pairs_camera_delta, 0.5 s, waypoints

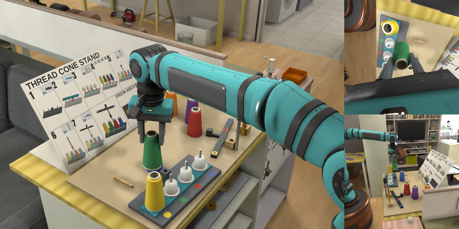R -55 67 1051, -1 85 53, -98 -10 15, 42. Camera 820, 0 -85 -53

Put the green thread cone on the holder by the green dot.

position x=+52 y=+16 z=-18 rotation rx=+0.8 ry=+0.1 rz=-0.4 grip=-10
